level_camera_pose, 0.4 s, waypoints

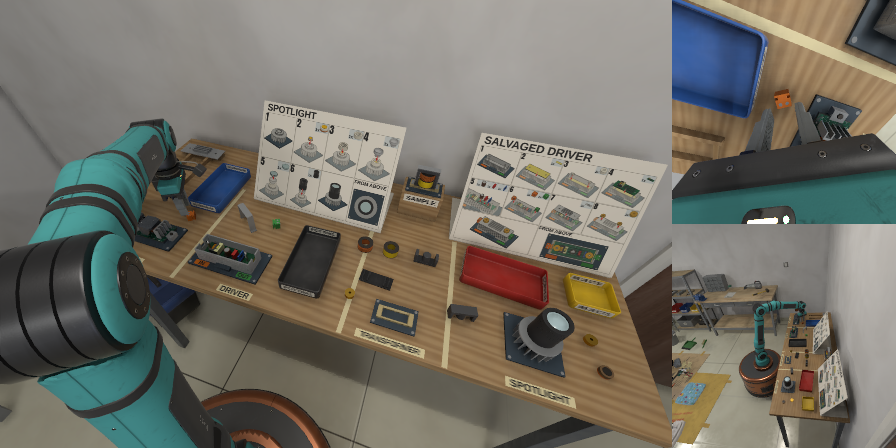R -428 626 651, 0 100 0, 23 0 -97, 31. Base. Camera 674, 2 73 69, 100 -2 0
R393656413500600500523500403031 B500500500

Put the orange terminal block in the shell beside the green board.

R393663413
